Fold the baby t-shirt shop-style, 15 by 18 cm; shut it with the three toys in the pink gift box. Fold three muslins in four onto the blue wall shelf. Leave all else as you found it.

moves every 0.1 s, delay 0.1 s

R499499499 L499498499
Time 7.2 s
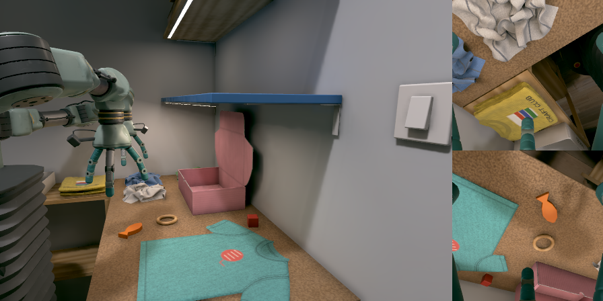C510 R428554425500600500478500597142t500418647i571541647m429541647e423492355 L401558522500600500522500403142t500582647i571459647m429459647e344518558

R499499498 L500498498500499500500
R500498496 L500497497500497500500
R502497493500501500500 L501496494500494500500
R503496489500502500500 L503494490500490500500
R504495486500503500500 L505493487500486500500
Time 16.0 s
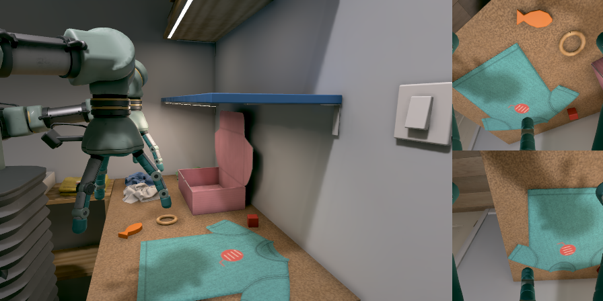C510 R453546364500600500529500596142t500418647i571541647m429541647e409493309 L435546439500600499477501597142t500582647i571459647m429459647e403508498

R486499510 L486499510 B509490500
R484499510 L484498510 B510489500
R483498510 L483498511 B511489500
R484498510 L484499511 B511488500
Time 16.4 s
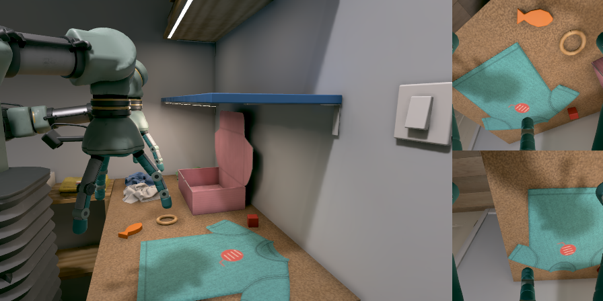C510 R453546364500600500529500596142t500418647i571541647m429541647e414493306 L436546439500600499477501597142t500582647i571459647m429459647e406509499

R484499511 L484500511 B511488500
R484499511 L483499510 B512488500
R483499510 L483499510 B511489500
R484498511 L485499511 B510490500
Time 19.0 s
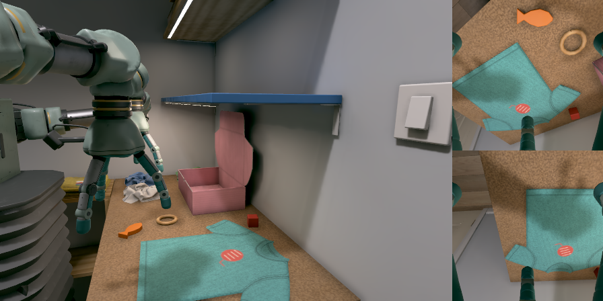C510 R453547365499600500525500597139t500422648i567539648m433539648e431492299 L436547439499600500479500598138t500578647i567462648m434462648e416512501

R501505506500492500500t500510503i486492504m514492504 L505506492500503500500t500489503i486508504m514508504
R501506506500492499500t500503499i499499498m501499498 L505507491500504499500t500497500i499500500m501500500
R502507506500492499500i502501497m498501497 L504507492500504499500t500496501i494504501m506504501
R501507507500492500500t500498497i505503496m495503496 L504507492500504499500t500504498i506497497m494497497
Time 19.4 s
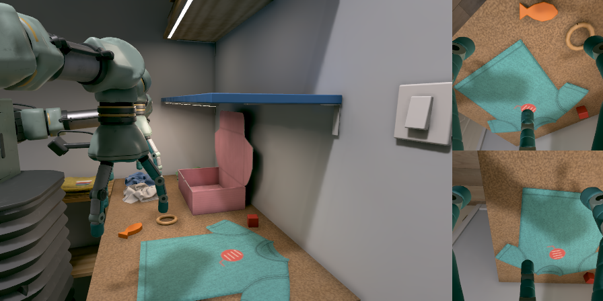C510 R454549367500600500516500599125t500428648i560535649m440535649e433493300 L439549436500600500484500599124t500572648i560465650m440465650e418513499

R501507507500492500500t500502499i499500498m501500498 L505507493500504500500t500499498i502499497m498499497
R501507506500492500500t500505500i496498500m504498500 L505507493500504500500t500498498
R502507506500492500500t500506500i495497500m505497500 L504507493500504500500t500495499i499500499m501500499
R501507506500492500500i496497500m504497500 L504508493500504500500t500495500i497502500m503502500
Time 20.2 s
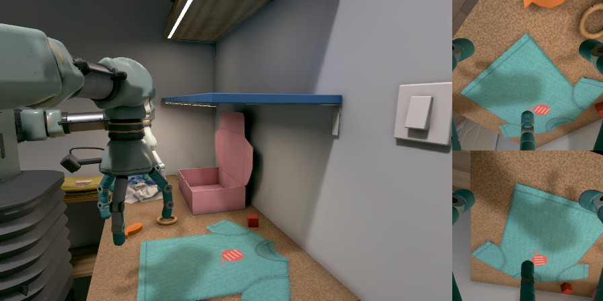C510 R456556371500600500494500600115t500433647i556532647m444532647e436495304 L443556430499600500494500600117t500565647i558466647m442466647e421516493

R501509506500492500500t500504500i495497500m505497500 L503508494500503500500t500495500i496502500m504502500
R501509506500492500500t500504500 L504509494499503500500t500498500i496502500m504502500
R501509506500492500500t500507500i495497500m505497500 L503509494499504500500t500494500i496503500m504503500
R501509505500492500500t500503500 L503510495500504499500t500498500i496503500m504503500
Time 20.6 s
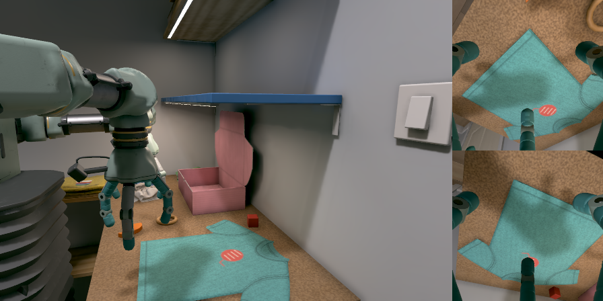C510 R457560373500600500484500599104t500438647i551529646m449530646e438497306 L445560427500600500499500600108t500562647i553469647m447469647e422519491

R501509505500492500500t500506500i495497500m505497500 L503509495500504499500t500494500i496503500m504503500
R501509505500493499500t500502500i497498500m503498500 L503510495500504500500t500493500i496502500m504502500
R500509505500493499500t500507500i496498500m504497500 L503510495500504500500t500494500i496502500m504502500
R500510505500492500500t500503500m503498500 L502510496500504500500t500494500i496502500m504502500
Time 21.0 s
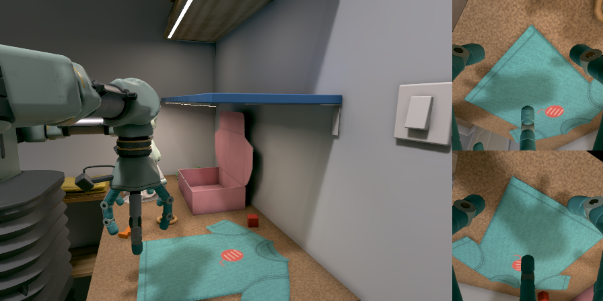C510 R458564375500600500474500597093t500443647i546527646m454527646e439499307 L446564425500600500504500600096t500555647i549472647m451472647e423521489

R500510505500492500500t500507500i495497500m505497500 L502510496500504500500i496502500m504502500
R501510505500492500500t500502500i496498500 L502510496500504500500t500495500i496502500m504502500
R500510505500493500500t500504500i496497500m505498500 L502510496500504500500i496502500m504503500
R501510505500492500500t500505500i497498500m503498500 L502510496500504499500t500496500i496503500m504503500
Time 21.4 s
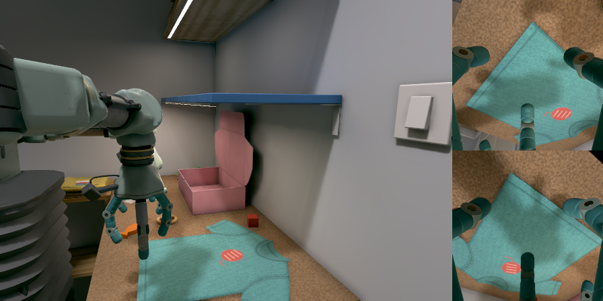C510 R459569377500600500464500593082t500449647i542524646m458524646e441501309 L448569423500600500510500600085t500549647i544474647m456474647e423524487

R500510505500492500500i496498500m504498500 L502511496500504499500t500495500i496503500m504503500
R500510505500492500500t500505500i496498500m503498500 L502511496500504500500t500495500i496503500m504502500
R500511505500493499500t500505500i496498500m504497500 L502511497500504500500t500495500i496502500m505502500
R501511504500493499500t500505500i496498500m504498500 L502510497499504500500t500495500i495502500m505502500
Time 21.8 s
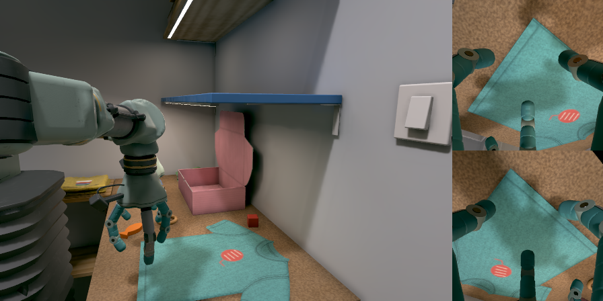C510 R459573378500600500454500589072t500455647i538522646m462522646e442503311 L449573421500600500515500599074t500544647i540477647m460477647e424526486

R500511504500493500500t500505500i496498500m504498500 L501511498499504500500t500495500i495502500m504502500
R500512504500492500500t500505500i496498500m504498500 L501512498500504500500t500495500i496502500m504503500
R500512504500492500500t500505499i494497499m506497499 L501513498500503499500t500495500i496503500m504503500
R500513504500493500500t500512497i485491496m515491496 L501513497500503499500t500496500i496503500m504503500
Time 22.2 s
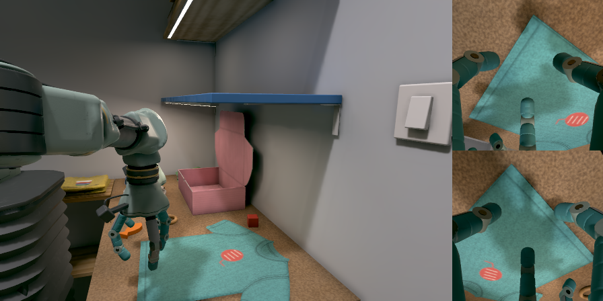C510 R460578380500600500445500584061t500461647i534520647m467519647e443506312 L450578420500600500520500598063t500538647i535479647m465480647e424529485

R500513504500493500500t500505500i496498500m504498500 L501513497500504500500t500495500i496503500m505502500
R500514504500493500500t500503501i499499501m501499501 L501513498500504500500i495502500m505502500
R500513504500493500500t500502500i497498500m503498500 L500513498500504500500t500495500i495502500m505502500
R500512504501493499500t500511497i486492495m514492495 L500512498500504500500t500497500i495502500m504503500
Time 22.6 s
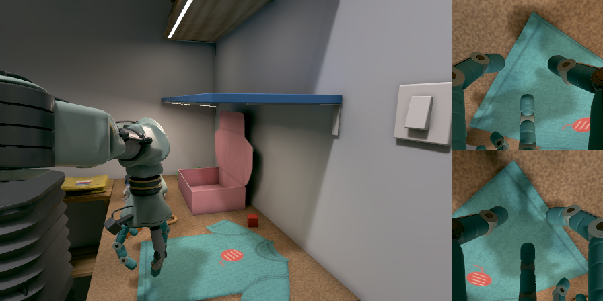C510 R460584381500600500438500578047t500468646i527516646m473516646e445509314 L451584419500600500525500597052t500532647i530483647m470482647e424532483

R500510503501494499500t500501500i498499500m502499500e502503504 L500511499500503500500t500497499i496503499m504503499
R499507502500496500500t500504499i496497499m504497499e502502504 L500508500500502500500t500491497i488507496m512507496
R499504501500497500500t500496502i507504503m493504503 L500504500t500498499i497502499m503502499
L499501500t500494499i493504498m507504498
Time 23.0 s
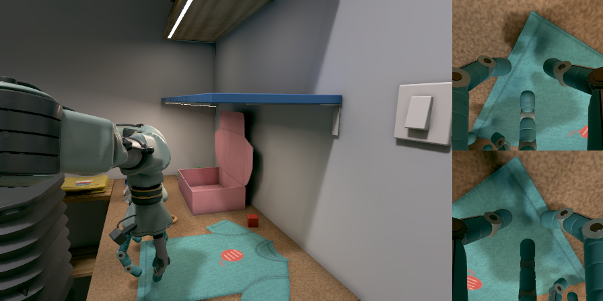C510 R461588382500600500432500574033t500473645i520512644m480511644e445510315 L451588418500600500529500596034t500525645i522487645m478487645e424535483

Lt500504502i504498502m496497502
Ri502501501
Lm495497502
hold
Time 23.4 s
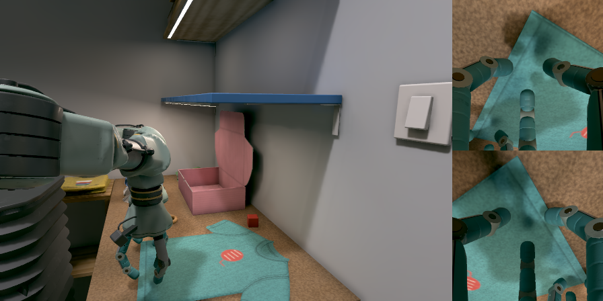C510 R461588382500600500432500573042t500471646i525514646m475514646e445511315 L451588418500600500529500596039t500528646i523486646m477486646e424535482

R501503502 L501503502t500501500
R503512502 L503512502
R504514502 L504515502
R502509501
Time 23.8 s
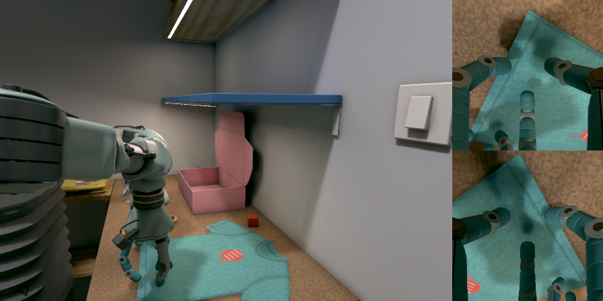C510 R462591382500600500432500573042t500471646i525514647m475514646e446512316 L452591418500600500529500596041t500529647i524486646m475485647e423537482

hold
hold
hold
L499499501
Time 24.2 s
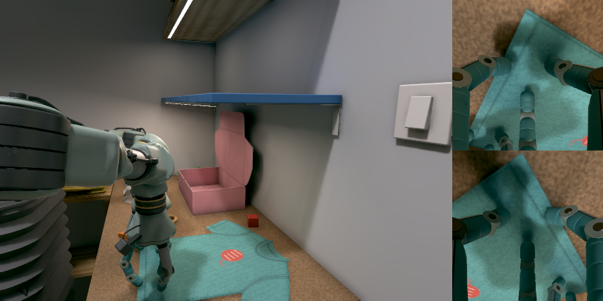C510 R462593382500600500432500573042t500471646i525514647m475514646e446514316 L452593418500600500529500596041t500529647i524486646m475485647e423538482

R499500501
L499500501
R499501501 L499501501
hold
R498501500 L499501501
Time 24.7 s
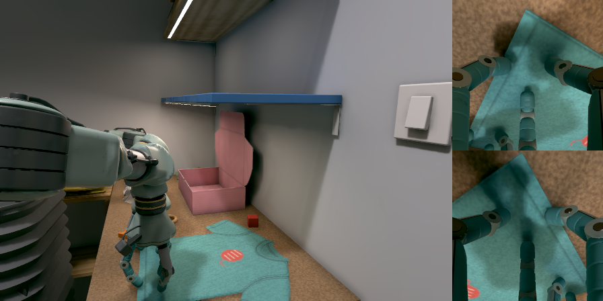C510 R462593382500600500432500573042t500471646i525514647m475514646e446514316 L453593419500600500529500596041t500529647i524486646m475485647e423538482

hold
R499501500 L499501500
L499501500
R499501501
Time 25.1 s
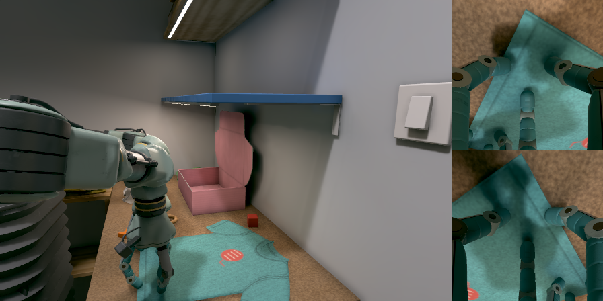C510 R462594382500600500432500573042t500471646i525514647m475514646e446514316 L453594419500600500529500596041t500529647i524486646m475485647e423539482

L498501501
R499501501
L499501501
R499501500 L499501500
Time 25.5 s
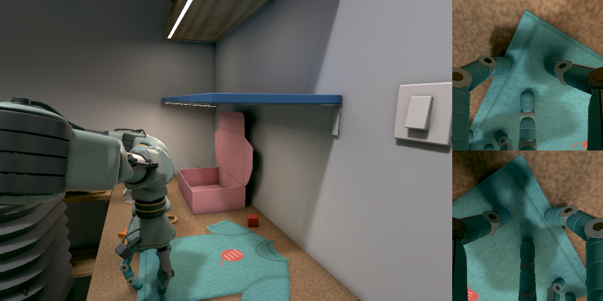C510 R462595382500600500432500573042t500471646i526514647m475514646e446515317 L453595419500600500529500596041t500529647i524486646m475485647e423539482

R499501500 L499502500i501499500
R499499501 L499499501
Li501499501
Ri499501500 Li501499501
Rt500501500
hold
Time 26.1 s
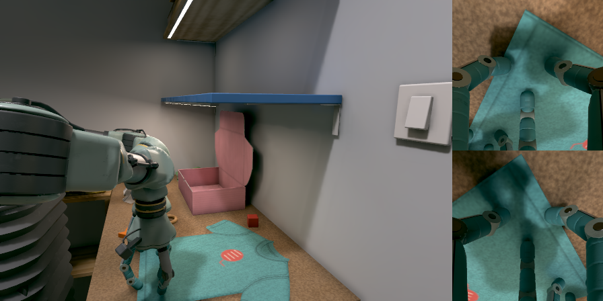C510 R462595382500600500432500573042t500471646i525515646m475514646e446515317 L453595419500600500529500596042t500529646i525486647m475485647e423539482

hold
R498499500t500500501 L498499500
R497499500 L496500500
R494499499 L494500499i502499501
R491500498 L491500499
R488500498i500500501 L488500498i503498501
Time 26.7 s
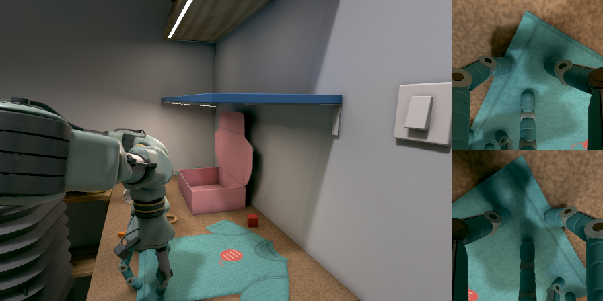C510 R461595382500600500432500573042t500471647i524515646m475514646e446515316 L452595418500600500529500596041t500529646i524486646m475486647e423539482

R486500498i501500501 L486500498
R486500497t500500499 L486500498
R486500497 L486501497
R486500497 L486500497
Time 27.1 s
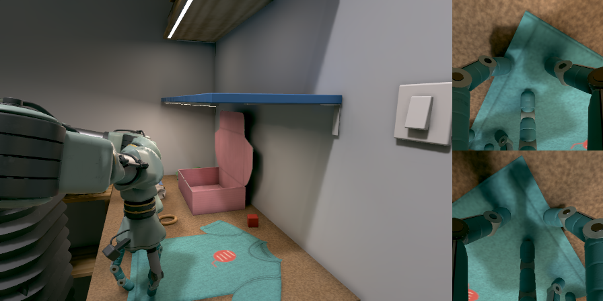C510 R457595381500600500432500573041t500471647i523514647m475514646e446515315 L447595417500600500529500596042t500529646i524486647m475486647e423540483

R486500498i503501501 L486500497500501500500
R487500498 L487500498i504498501
R490500498i504502501 L489500498
R492500499 L492500499m501499500
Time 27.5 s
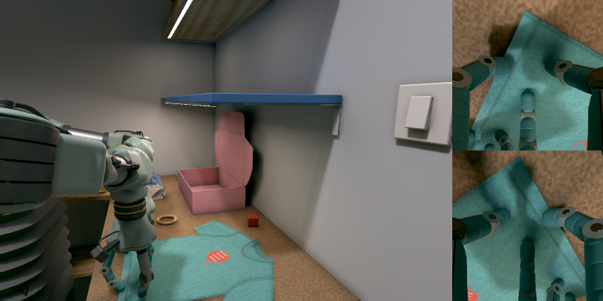C510 R453595380500600501432500573041t500471646i523513646m475514646e445515313 L443595416500600500529500596042t500529646i524486646m474486647e422541483

Ri505502501 Li504498501
L497500500
Ri505503501
Rm500500501
Rt500501501
hold
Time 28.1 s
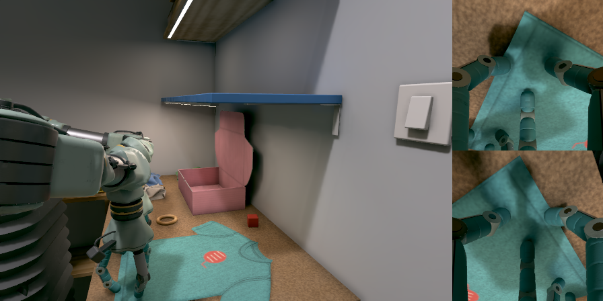C510 R451595380500600501432500573042t500471647i525515646m475514647e445515313 L442595416500600500529500596042t500529646i525486646m475486647e422541483

hold
R497500499 L497500500
R494500499 L494500499
R490500498m501501500 L490500498
R486500497t500500499i502501501 L486500497
R483500496 L484500497t500500501
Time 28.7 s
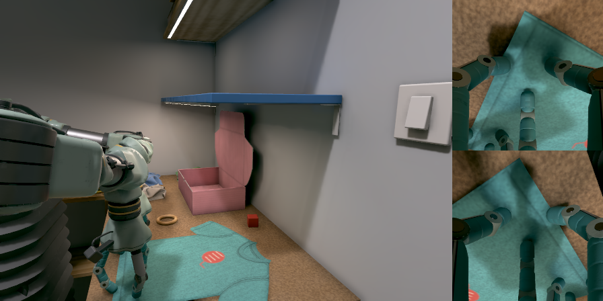C510 R450595380500600501432500573043t500472647i527516647m475514647e445515312 L440595416500600500529500596042t500529646i525486646m475486647e422541483

R483500496i500500501 L483500497
R483500497 L483500497i503498501
R483500497 L482500497
R485500497i501500500 L484501497
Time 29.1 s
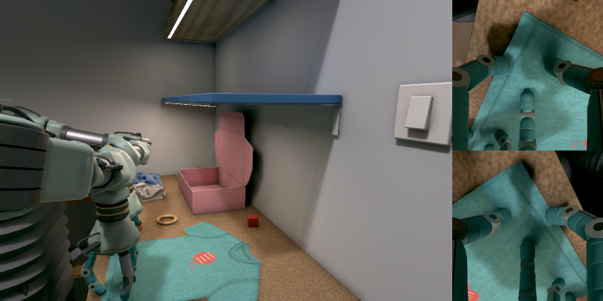C510 R444595378500600501432500573042t500471646i526515647m475514647e444516310 L435595414500600500529500596042t500529647i526485647m475485647e422542483

R487500498t500499500i501500500m501501499 L487501497
R491500499 L491500498
Rm500501499 Lt500500499
hold
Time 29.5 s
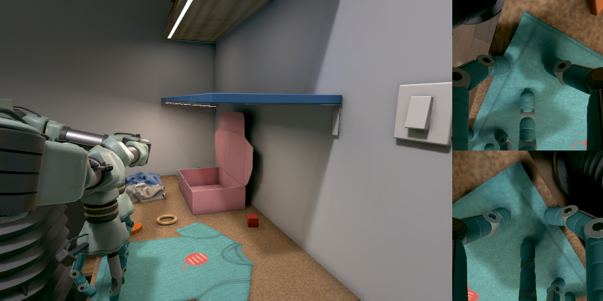C510 R440595377500600501432500573042t500471646i525514647m475515646e443517310 L431595413500600500529500596042t500529647i526485647m475485647e422543482

hold
hold
R499496500m500500501
R500491500t500500501
R503483501i500501500
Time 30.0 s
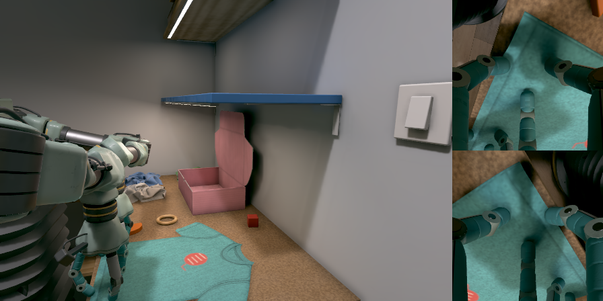C510 R440594377500600500432500573043t500471646i526515647m475515646e443516310 L430595413500600500529500596042t500529646i526485647m475485647e422543482

R506478503i499500500 Li502499501
R511480506500498500500t500501500
R516485508499495500500
R523488512499490500500
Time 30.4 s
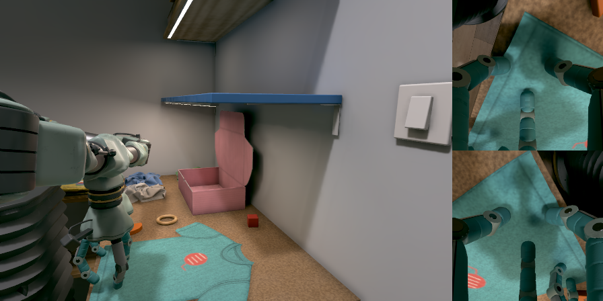C510 R443588378500600500430500572042t500471647i525515647m475515647e443512310 L430595413500600500529500596042t500529646i525485647m475485647e422543482

R528489516500487500500
R533491520500483499500
R535493521500481499500
R536494523500480499500
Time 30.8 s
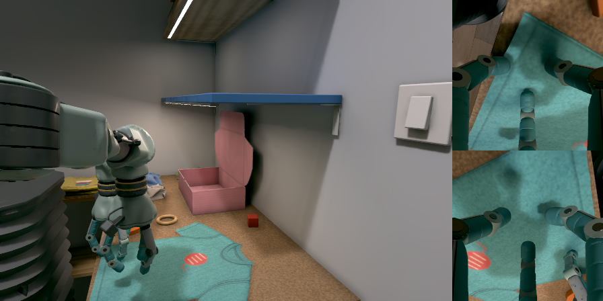C510 R456584385500600500417500555042t500471647i525515647m475515647e446508318 L430595413500600500529500596042t500529646i525485647m475485647e422543482

R536495524500480500500 Lm500500501
R534496524500481499500
R531497524500482499500
R528498524500484499500
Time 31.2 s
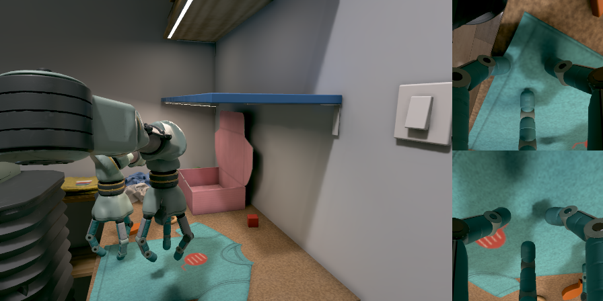C510 R468583393500600500406500535042t500471647i525515647m475515647e449507326 L430595413500600500529500596042t500529646i525485647m475485647e422543482

R526499524500485500500 Li502499501
R525499525500486499500
R524500526500486499500
R522500528500487499500
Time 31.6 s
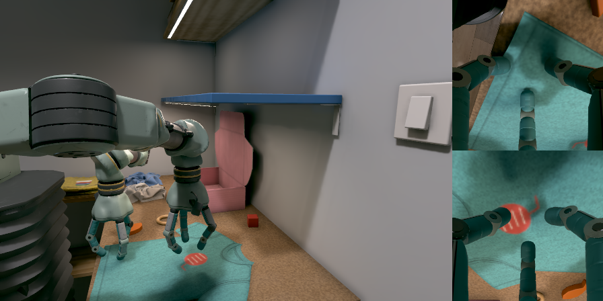C510 R479583402500600499401500516042t500471647i525515647m475515647e451507338 L430594413500600500529500596042t500529646i525485647m475486647e422543482

R521501529500487500500
R521501530500487499500 Lm500500499
R520503531500487499500
R519504531500487499500
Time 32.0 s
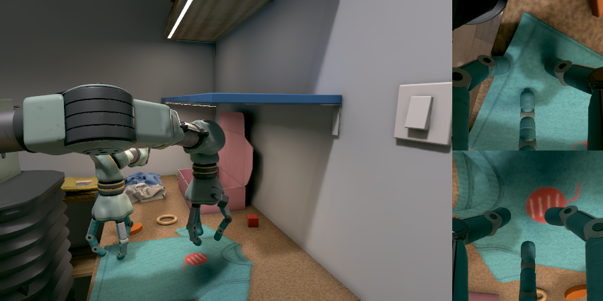C510 R488584413500600499400500498042t500471647i525515647m475515647e452509352 L430594413500600500529500596042t500529646i525485647m475486647e422543482

R518504532500488500500
R517504530500489499500
R514504527500491499500
R509503520501493499500
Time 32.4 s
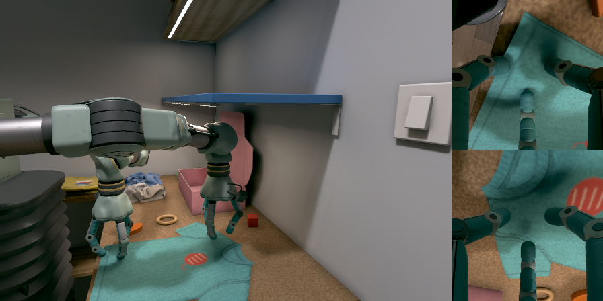C510 R495586425500600499401500483042t500471647i525515647m475515647e451514370 L430595413500600500529500596042t500529646i525485647m475485646e422543482

R504501513
R501500505500498499500
hold
Li502500500
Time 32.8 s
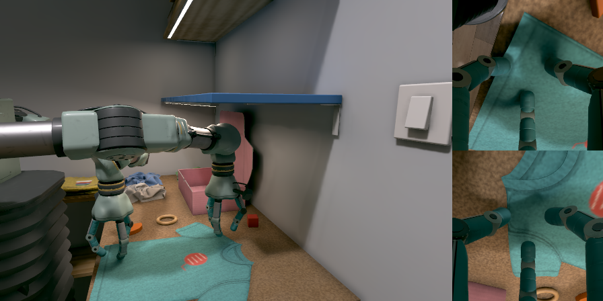C510 R498587430500600499403500478042t500471647i525515647m475515647e448517380 L430595413500600500529500596042t500529646i525485647m475485646e422543482

Lm499500501
hold
Li503500501
hold
R498498498
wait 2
R498499499
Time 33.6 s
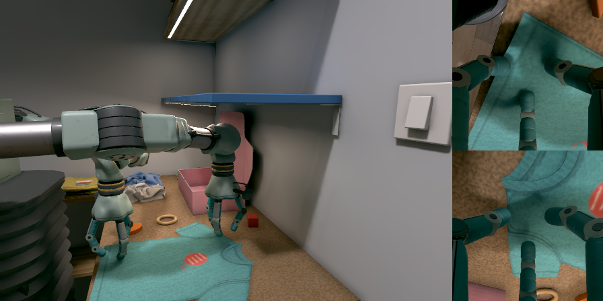C510 R498587430501600499403501478042t500471647i525515647m475515647e448517380 L430595413500600500529500596042t500529646i525485647m475486647e422543482

Li502500501
hold
R497506500
R496518501
R495521502
R496513501 Lm500499500
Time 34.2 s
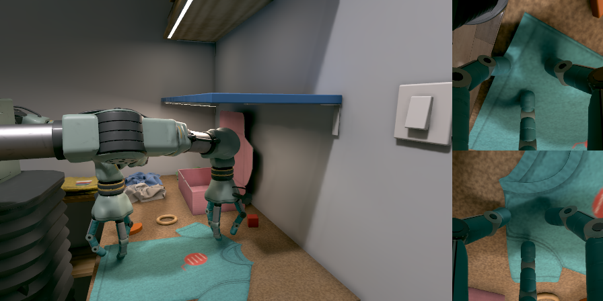C510 R497592430501600499403500478042t500471647i525515647m475515647e448520380 L430595413500600500529500596042t500529646i525485647m475486647e422543482

R498503500
hold
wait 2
R498499500
R498500500
